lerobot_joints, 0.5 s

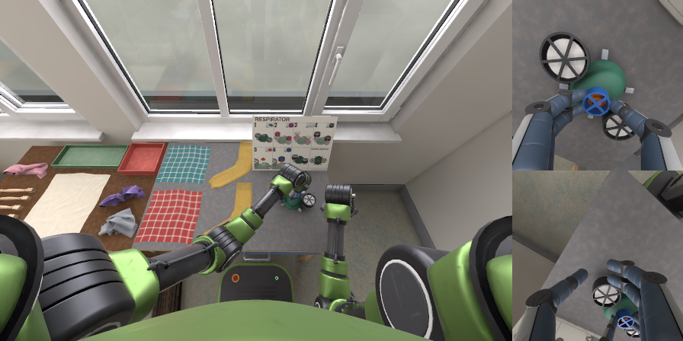R joints 10 -14 124 -25 -78 -141, 402 -324 864, 0 0 -100, -64 77 0, 27, tips 0 -23 145, 12 21 146, -12 21 147. L joints -44 20 78 13 -60 160, 485 -192 833, 0 0 -100, 49 -87 0, 30, tips 0 24 145, 12 -24 146, -12 -24 146. Torso joints 641. Base. Head 0 57. Camera 102 -1 1633, 54 0 -84, 0 -100 0
{"right_j1.pos": 9.9, "right_j2.pos": -14.4, "right_j3.pos": 123.8, "right_j4.pos": -25.2, "right_j5.pos": -77.7, "right_j6.pos": -141.3, "right_grip.pos": 21, "right_thumb_x.pos": 0.0, "right_thumb_y.pos": -22.5, "right_thumb_z.pos": 145.4, "right_index_x.pos": 11.5, "right_index_y.pos": 21.0, "right_index_z.pos": 146.4, "right_middle_x.pos": -11.5, "right_middle_y.pos": 21.2, "right_middle_z.pos": 146.8, "left_j1.pos": -43.5, "left_j2.pos": 20.2, "left_j3.pos": 78.2, "left_j4.pos": 12.6, "left_j5.pos": -60.3, "left_j6.pos": 160.3, "left_grip.pos": 24, "left_thumb_x.pos": 0.0, "left_thumb_y.pos": 23.7, "left_thumb_z.pos": 144.7, "left_index_x.pos": 11.5, "left_index_y.pos": -23.7, "left_index_z.pos": 146.1, "left_middle_x.pos": -11.5, "left_middle_y.pos": -23.6, "left_middle_z.pos": 146.4, "t1.pos": 641.1, "forward.pos": 0.0, "left.pos": 0.0, "turn_left.pos": 0.0, "pan.pos": 0.1, "tilt.pos": 57.2}

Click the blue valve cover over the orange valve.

{"right_j1.pos": 9.9, "right_j2.pos": -14.3, "right_j3.pos": 123.7, "right_j4.pos": -25.2, "right_j5.pos": -77.7, "right_j6.pos": -141.3, "right_grip.pos": 21, "right_thumb_x.pos": 0.0, "right_thumb_y.pos": -22.6, "right_thumb_z.pos": 145.3, "right_index_x.pos": 11.5, "right_index_y.pos": 20.5, "right_index_z.pos": 146.6, "right_middle_x.pos": -11.5, "right_middle_y.pos": 21.0, "right_middle_z.pos": 146.8, "left_j1.pos": -43.4, "left_j2.pos": 20.2, "left_j3.pos": 77.9, "left_j4.pos": 12.7, "left_j5.pos": -60.0, "left_j6.pos": 160.2, "left_grip.pos": 12, "left_thumb_x.pos": 0.0, "left_thumb_y.pos": 16.6, "left_thumb_z.pos": 142.3, "left_index_x.pos": 11.5, "left_index_y.pos": -17.1, "left_index_z.pos": 144.4, "left_middle_x.pos": -11.5, "left_middle_y.pos": -15.9, "left_middle_z.pos": 144.5, "t1.pos": 640.9, "forward.pos": 0.2, "left.pos": 0.0, "turn_left.pos": 0.0, "pan.pos": 0.1, "tilt.pos": 57.2}
